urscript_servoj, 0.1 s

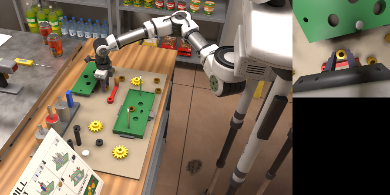R joints 60 98 -104 92 -82 76 31, 769 -143 35, 0 0 -100, 0 -100 0, 31. Torso joints 675. Base. Camera 372 836 938, 14 -72 -68, -98 -22 3
servoj([1.0439, 1.7158, -1.8070, 1.6124, -1.4292, 1.3331, 0.5381])
rq_move(183)
set_torso([0.675])
set_base([0.000, 0.000, 0.0000])

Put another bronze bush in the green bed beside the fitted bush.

servoj([1.0673, 1.7525, -1.7757, 1.6840, -1.4068, 1.3517, 0.5430])
rq_move(255)
